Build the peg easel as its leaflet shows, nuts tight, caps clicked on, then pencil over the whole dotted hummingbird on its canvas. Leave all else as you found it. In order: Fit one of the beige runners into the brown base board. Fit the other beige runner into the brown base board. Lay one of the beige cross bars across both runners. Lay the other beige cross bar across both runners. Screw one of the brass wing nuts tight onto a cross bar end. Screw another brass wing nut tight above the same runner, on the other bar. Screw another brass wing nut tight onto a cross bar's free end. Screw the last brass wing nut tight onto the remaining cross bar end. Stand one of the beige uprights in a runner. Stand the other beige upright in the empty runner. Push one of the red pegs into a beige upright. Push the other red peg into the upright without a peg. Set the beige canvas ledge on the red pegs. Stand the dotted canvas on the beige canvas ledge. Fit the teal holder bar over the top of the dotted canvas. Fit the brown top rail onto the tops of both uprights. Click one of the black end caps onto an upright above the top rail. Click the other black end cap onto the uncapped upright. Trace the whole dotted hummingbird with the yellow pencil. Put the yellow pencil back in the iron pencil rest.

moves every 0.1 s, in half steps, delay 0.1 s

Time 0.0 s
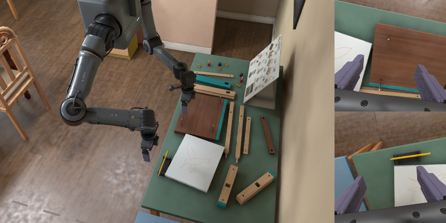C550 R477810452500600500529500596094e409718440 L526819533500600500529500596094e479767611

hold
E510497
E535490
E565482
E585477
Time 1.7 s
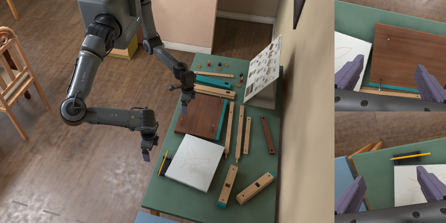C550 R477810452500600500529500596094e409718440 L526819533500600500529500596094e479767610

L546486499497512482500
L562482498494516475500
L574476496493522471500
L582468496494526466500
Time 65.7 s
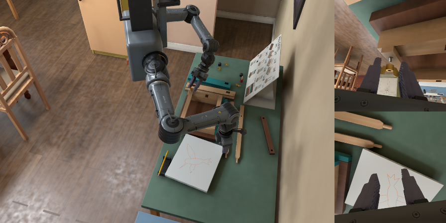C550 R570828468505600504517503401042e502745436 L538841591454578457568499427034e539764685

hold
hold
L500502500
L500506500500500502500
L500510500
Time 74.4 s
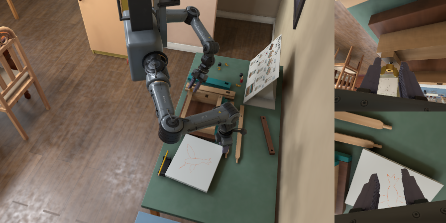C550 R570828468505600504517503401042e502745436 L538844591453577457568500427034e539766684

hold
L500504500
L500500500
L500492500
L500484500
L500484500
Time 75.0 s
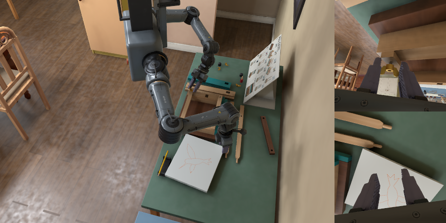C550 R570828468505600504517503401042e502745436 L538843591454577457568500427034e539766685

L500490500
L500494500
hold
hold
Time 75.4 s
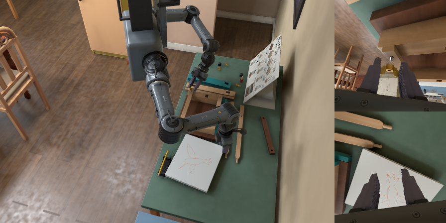C550 R570828468505600504517503401042e502745436 L538841591454578457568500427034e539764685

hold
L500502500
L500506498
L502508498
L502508498
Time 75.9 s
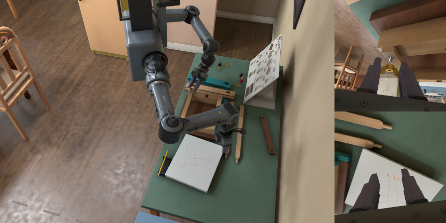C550 R570828468505600504517503401042e502745436 L538841591454577457568500427034e539765685

L502506500
L500506500
L500506500
L500510500
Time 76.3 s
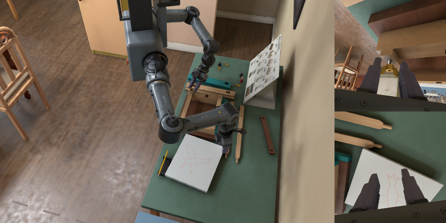C550 R570828468505600504517503401042e502745436 L538843591454577457568500427034e539765684

L500510500
L500512500
L500500500
hold
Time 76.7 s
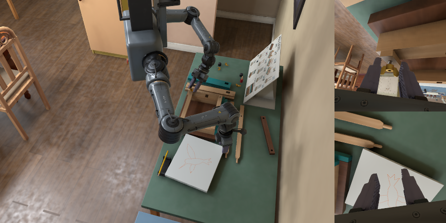C550 R570828468505600504517503401042e502744436 L538843591453577456568500426034e539766684

hold
hold
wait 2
L502496500502500500500
L502490500
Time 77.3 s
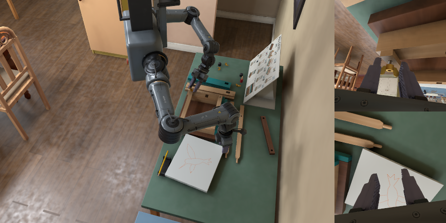C550 R570828468505600504517503401042e502745436 L538843591454578457568500427034e539766684

L502488500
L500490502
L500494502500500502500
L500496500
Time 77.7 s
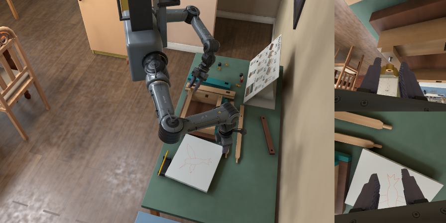C550 R570828468505600504517503401042e502745436 L538841591454578458568501427034e540764684

hold
hold
L498502500500492500500
L498502500500482500500
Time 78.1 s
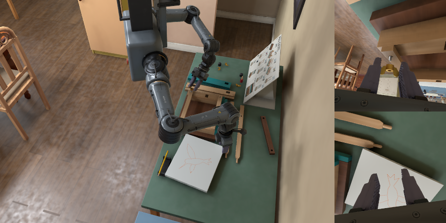C550 R570828468505600504517503401042e502745436 L538840591453577457568501427034e540764684

L498502500498470500500
L498502502498460498500
L496502501500454498500
L496502501500454500500
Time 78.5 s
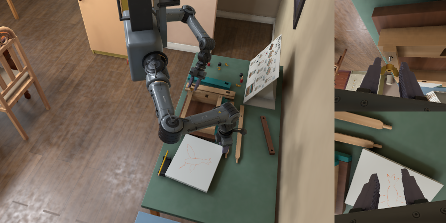C550 R570828468505600504517503401042e502745436 L538841591466578447584500446034e533768692

L498502500498466500500
L500502500498478500500
hold
hold
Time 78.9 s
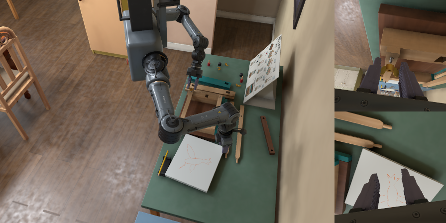C550 R570828468505600504517503401042e502745436 L537841591480577440594499467034e525771700

L500506500502500500500
L500512502504500501500
L500512502
L500512500
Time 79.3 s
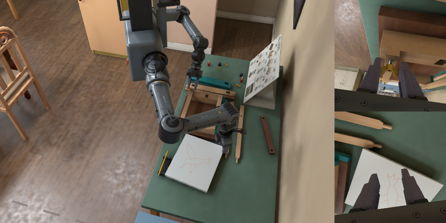C550 R570828468505600504517503401042e502745436 L537843591479578441595500467034e525772699

L500510500
hold
hold
L500502500500500502512
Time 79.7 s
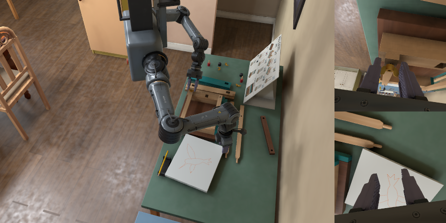C550 R570828468505600504517503401042e502745436 L537844591480578441595500467034e524773699

hold
hold
hold
hold
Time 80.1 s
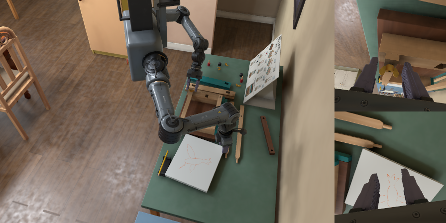C550 R570828468505600504517503401042e502745436 L538845591479578441595500467046e524773699

hold
hold
L500498498504500499500
L501498496509500495500
L499498494517500494500
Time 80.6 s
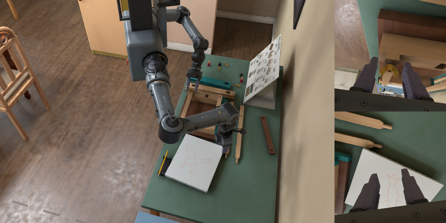C550 R570828468505600504517503401042e502745436 L537844591480579443595501467046e525773698

L495500491526500492500e544480462
L496498489530500490500
L498496490530500488500
L495496491532500489500
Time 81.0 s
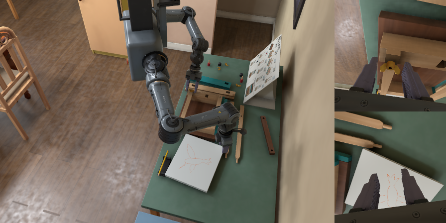C550 R570828468505600504517503401042e502744436 L537844589485590459595501468046e533769691

L496496489532502489500
L498494490532502489500e558456408
L498494490532500489500e556442397
L497494491530500490500e546438398
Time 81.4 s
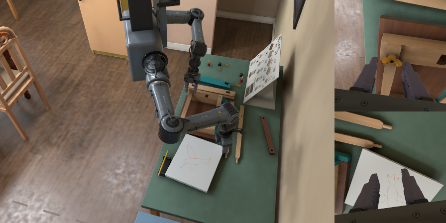C550 R570828468505600504517503401042e502744436 L536843587494598481594500467046e546763674

L497494493527500492500e533444402
L499496496521500493500e521454426
L494498497513500496500e511466451
L474500498e506474462
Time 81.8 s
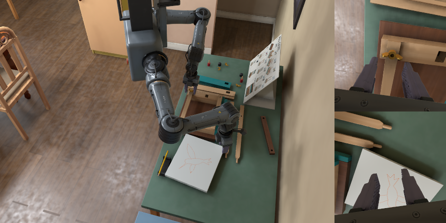C550 R570828468505600504517503401042e502744436 L536842585500600499594500467046e553751654

L454500499e504472470
L449500515e503462482
L457500532e501454496
L482498542e498466516
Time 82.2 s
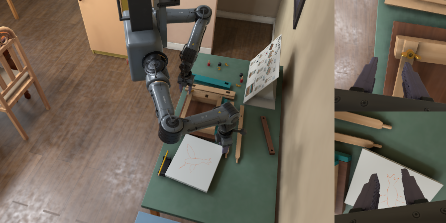C550 R570828468505600504517503401042e502745436 L527842587500600500594500467046e554744647

L506498543
L517500545
L519500547
L524500530
